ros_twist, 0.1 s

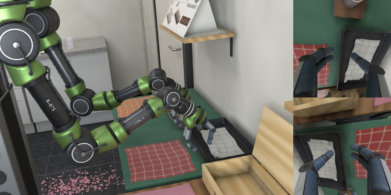R 622 -116 88, 18 0 -98, -98 1 -18, 42, tips 0 -30 145, 12 29 147, -12 29 146. L 624 91 89, 18 0 -98, 98 1 18, 42, tips 0 30 146, 12 -29 147, -12 -29 147. Base. Camera 308 -1083 695, 12 92 -37, 98 -17 -10

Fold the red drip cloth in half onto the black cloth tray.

right_twist: {linear: {x: -0.138, y: -0.020, z: -0.006}, angular: {x: -0.01, y: 0.18, z: 0.00}}
right_gripper: {position: 0.042}
right_thumb: {thumb_x: 0.000, thumb_y: 0.000, thumb_z: 0.000}
right_index: {index_x: 0.000, index_y: 0.000, index_z: 0.000}
right_middle: {middle_x: 0.000, middle_y: 0.000, middle_z: 0.000}
left_twist: {linear: {x: -0.137, y: -0.018, z: -0.009}, angular: {x: 0.00, y: 0.19, z: 0.00}}
left_gripper: {position: 0.042}
left_thumb: {thumb_x: 0.000, thumb_y: 0.000, thumb_z: 0.000}
left_index: {index_x: 0.000, index_y: 0.000, index_z: 0.000}
left_middle: {middle_x: 0.000, middle_y: 0.000, middle_z: 0.000}
cmd_vel: {linear: {x: 0.000, y: 0.000}, angular: {z: 0.00}}
